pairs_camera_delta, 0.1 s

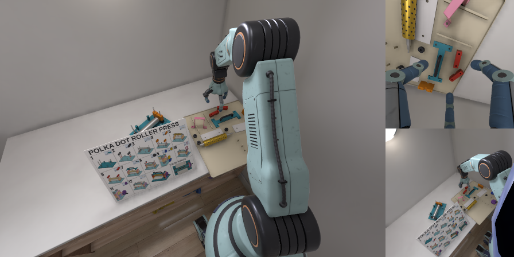R 139 -147 834, 10 57 81, -20 -79 58, 93, tips 0 -55 146, 47 27 146, -47 27 146. Base. Head -26 54. Camera 732, 0 -58 -81

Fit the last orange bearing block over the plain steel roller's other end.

position x=+60 y=+3 z=+7 rotation rx=+1.5 ry=+12.3 rz=+18.9 grip=+1 thumb thumb_x=+0 thumb_y=+0 thumb_z=+0 index index_x=+1 index_y=-1 index_z=+0 middle middle_x=+0 middle_y=+0 middle_z=+0 | base forward=+0 left=+0 turn_left=+0.0
